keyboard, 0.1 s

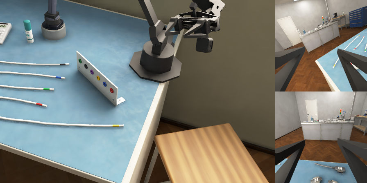R -837 391 808, -18 8 -98, -98 -3 18, 66. L 153 393 667, -68 11 -72, -65 37 67, 66. Camera 1407, 7 68 73, 99 -10 0

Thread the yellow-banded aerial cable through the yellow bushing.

-
